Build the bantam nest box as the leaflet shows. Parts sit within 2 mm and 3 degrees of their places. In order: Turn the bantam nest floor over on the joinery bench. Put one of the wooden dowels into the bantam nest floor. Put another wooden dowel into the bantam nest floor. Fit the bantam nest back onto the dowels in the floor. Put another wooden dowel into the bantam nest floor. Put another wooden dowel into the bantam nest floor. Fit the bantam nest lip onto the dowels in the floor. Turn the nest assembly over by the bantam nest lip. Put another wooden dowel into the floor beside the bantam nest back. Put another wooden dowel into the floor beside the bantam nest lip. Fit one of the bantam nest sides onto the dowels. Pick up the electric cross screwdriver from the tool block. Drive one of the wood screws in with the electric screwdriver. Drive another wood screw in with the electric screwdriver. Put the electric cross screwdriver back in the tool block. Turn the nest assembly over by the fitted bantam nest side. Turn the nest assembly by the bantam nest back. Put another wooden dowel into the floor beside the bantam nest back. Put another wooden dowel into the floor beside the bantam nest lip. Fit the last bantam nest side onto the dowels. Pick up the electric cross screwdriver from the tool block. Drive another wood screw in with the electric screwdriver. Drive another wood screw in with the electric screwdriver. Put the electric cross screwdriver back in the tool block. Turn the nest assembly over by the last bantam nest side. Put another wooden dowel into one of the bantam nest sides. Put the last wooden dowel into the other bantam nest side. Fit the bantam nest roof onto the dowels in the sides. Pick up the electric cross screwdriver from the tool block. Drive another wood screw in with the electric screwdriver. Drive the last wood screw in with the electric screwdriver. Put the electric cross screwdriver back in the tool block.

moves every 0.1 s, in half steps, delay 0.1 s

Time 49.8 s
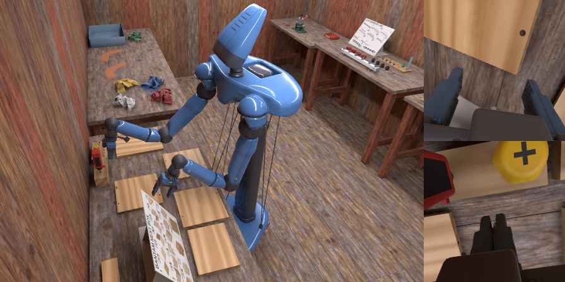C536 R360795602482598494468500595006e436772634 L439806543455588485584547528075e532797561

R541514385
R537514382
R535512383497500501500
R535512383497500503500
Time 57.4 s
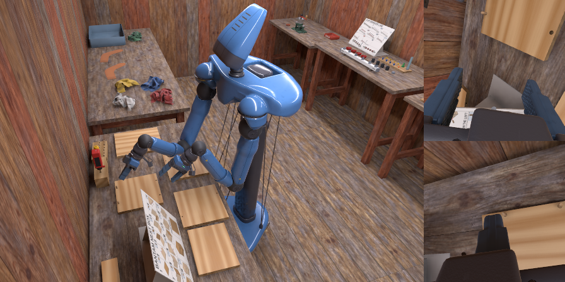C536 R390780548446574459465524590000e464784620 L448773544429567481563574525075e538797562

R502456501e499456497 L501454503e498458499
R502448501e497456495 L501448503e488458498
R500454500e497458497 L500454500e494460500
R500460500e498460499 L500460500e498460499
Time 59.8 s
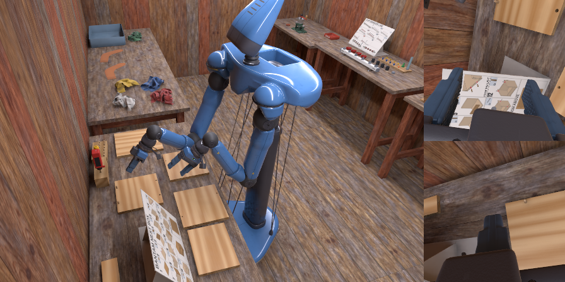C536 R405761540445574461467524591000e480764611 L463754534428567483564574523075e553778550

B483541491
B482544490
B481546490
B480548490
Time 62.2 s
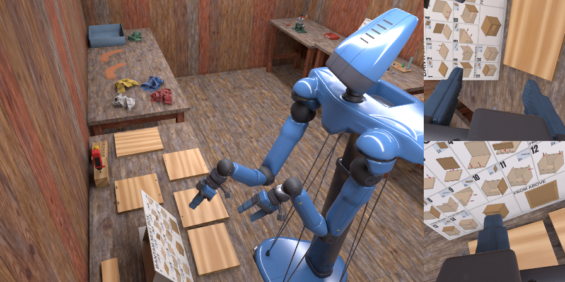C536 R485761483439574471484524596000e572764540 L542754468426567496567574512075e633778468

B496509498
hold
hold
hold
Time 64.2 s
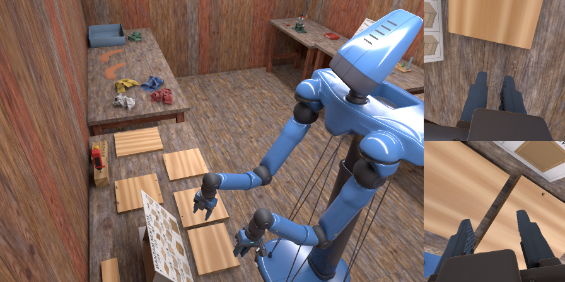C536 R495788497482598508413480546054e568759534 L534789444468595497592532522020e622774459

R511538525536460484500 L486556460503496476500
R509538527536458486500 L486552464501496478500
R509538527536458486500 L488548468501496478500
R509538527536460484500 L491540473502496482500
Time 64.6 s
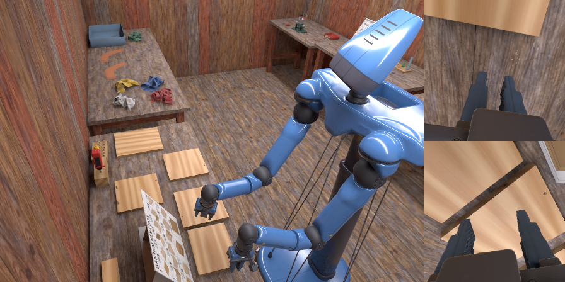C536 R497799503488593534401485506054e568757531 L531803435489599499596511525020e611770454

R509536525536460484500 L491534475502498484500
R507534525534462486500 L492530479501498488500
R506530521530466487500 L494522485501498490500
R505516513519480492500 L497512492
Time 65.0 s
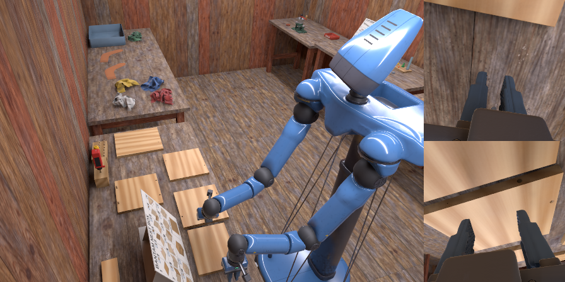C536 R499806509485583553403499475054e569757529 L529810430499600500596500527020e605767451

R502504504506494499500
hold
hold
hold
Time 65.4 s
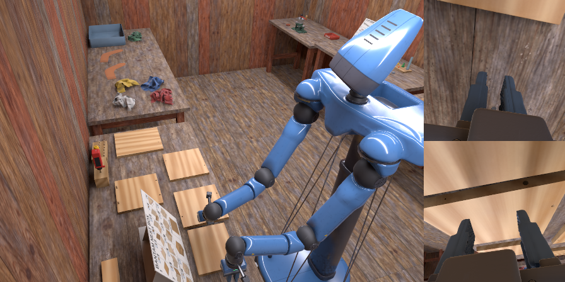C536 R499807509484582555404500473054e569757528 L529811430500600500596500527020e605766451

hold
hold
R500500502
L500498502
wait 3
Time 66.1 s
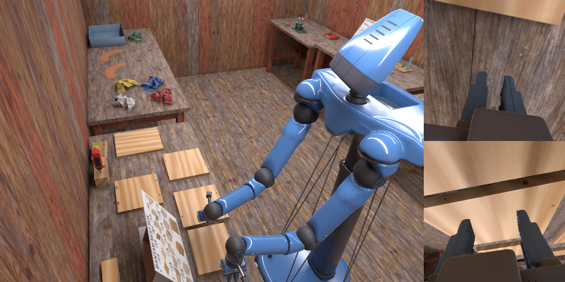C536 R499807510484582555404500473054e569757529 L529811430500600500596500527020e605766451

R500522498
R498546496 L500500500
R500544496
R500532498
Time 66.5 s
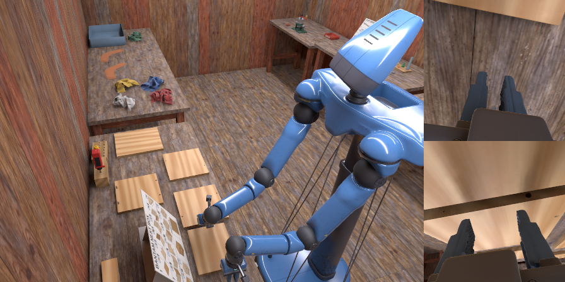C536 R499814509485582555404500473054e569756528 L529811430500600500596500527020e605766451

R500524496
R503518494
R506512487
R506508479
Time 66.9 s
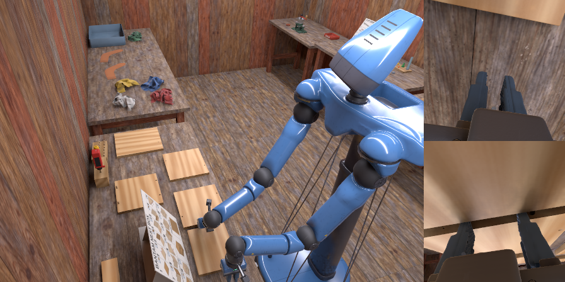C536 R499818508484582555404500473054e568755526 L529811430500600500596500527020e605766451

R510508465
R513508455
R513504457
R510498467498500500466
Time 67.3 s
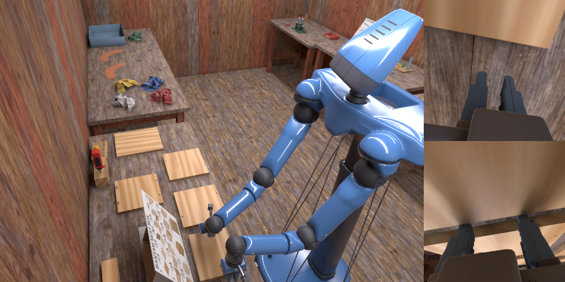C536 R501819501484582555404500473054e567751522 L529811430500600500596500527020e605766451

R508486485494500497500
R506478505488500497500 L500498500
R508480515475500493500
R512486516463500490500
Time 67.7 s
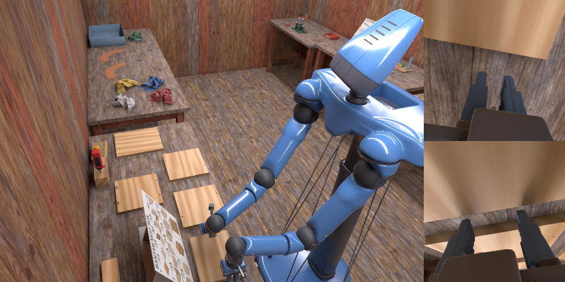C536 R503816499487588546404500472041e570756525 L529811429500600500596500527020e605766451

R516486516453500487500
R519484514449500484500
R517482512451500486500
R515482510457500489500
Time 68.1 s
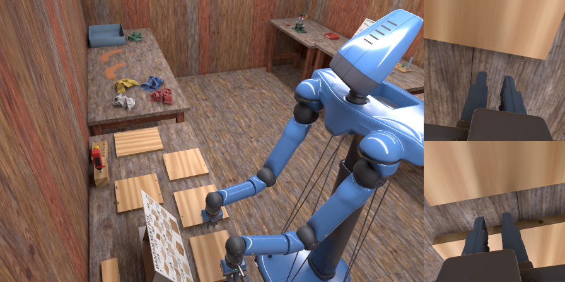C536 R506813502496599515404500472020e574763536 L529811430500600500596500527020e605766451

R509490505475500493500
hold
hold
hold
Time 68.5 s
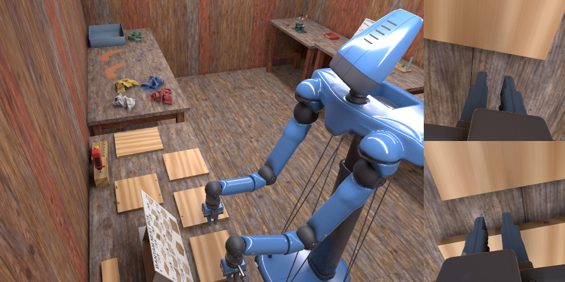C536 R508811503500600500404500472020e576767543 L529811430500600500596500527020e605766451

R500498500
R500498500500500500534 L500500500500500500534
L500500498
R500500498
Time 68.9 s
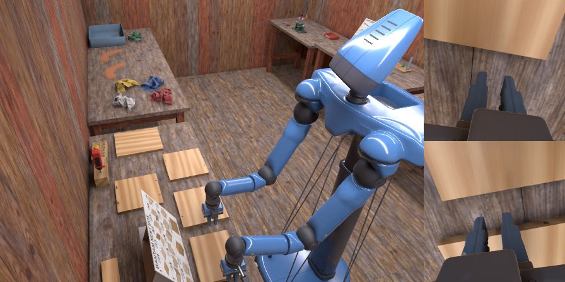C536 R508811503500600500404500472020e576767543 L529811430500600500596500527020e605766451

L498500498
hold
hold
hold
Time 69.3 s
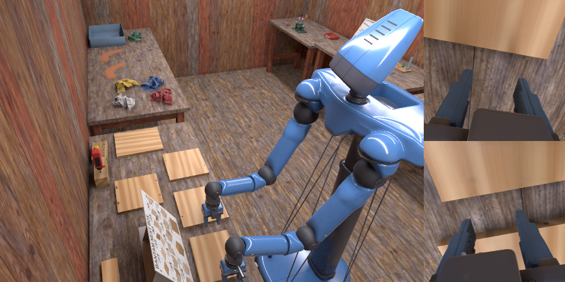C536 R508811502500600500404500472054e575766543 L528811429500600500596500527054e604766451

hold
hold
R503522494 L499522506
R505544489 L499544512
R505548491 L499548512
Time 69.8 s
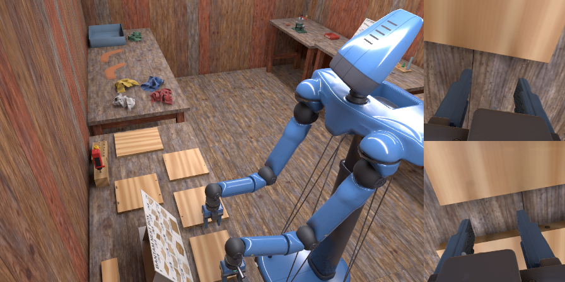C536 R508816501500600500404500472054e576767543 L528816430500600500596500527054e605767452

R503538494 L499540508
R503524492 L499524510
R506510487 L496510516
R506500485 L496502518
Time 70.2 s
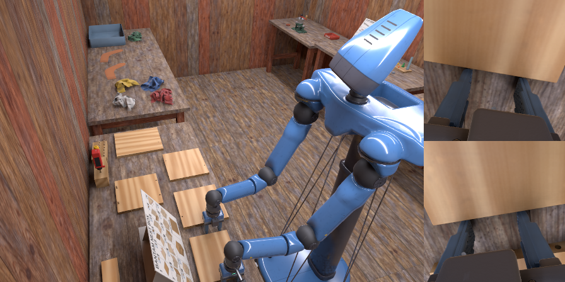C536 R509822499500600500404500472054e576767542 L528822433500600500596500527054e605767453

R504498484 L496498516
R504498484 L496498514
L496498514502500500500
hold
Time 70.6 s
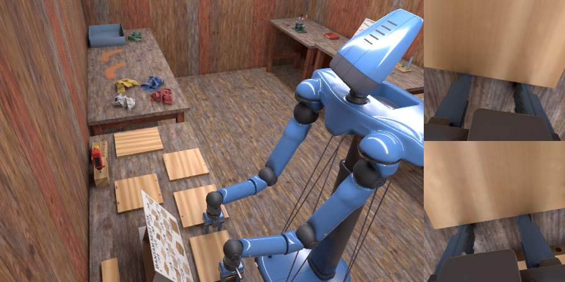C536 R509822499499600502404500473054e576766541 L528822433500600499596500528054e605767453

hold
R504470484 L496470514
R504444486 L496440516502500502500
R503434490487498505500 L499422522497498508500
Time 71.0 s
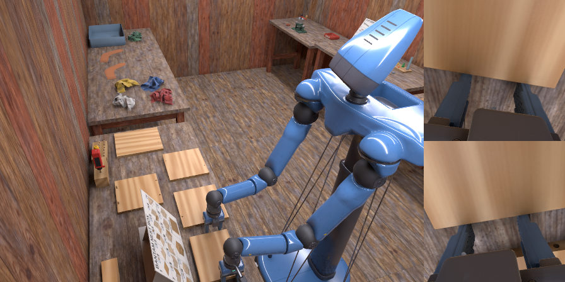C536 R509818498500600502404500472054e576766541 L528818433501600498596500528054e605767453

R502442496481494512500 L508418531490496513500
R504450500474492517500 L514418538484494518500
R502456502469490521500 L515420542477492524500
R502458502467490520500 L517422544477492524500
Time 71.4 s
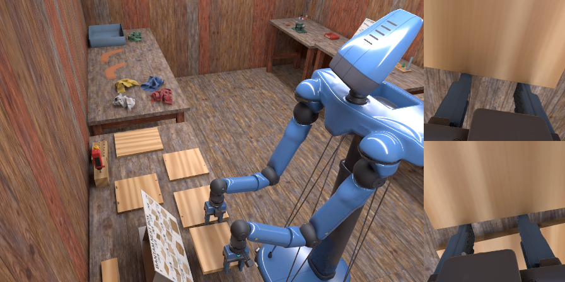C536 R508806501487598487406484469054e582771548 L531799438489598482594516531054e611770458

R500458500467490520500 L517422546477492524500
R498456498467490520500 L517424546477492524500
R498454496467490520500 L517426546477494526500
R499454494469490521500 L515428544477494524500
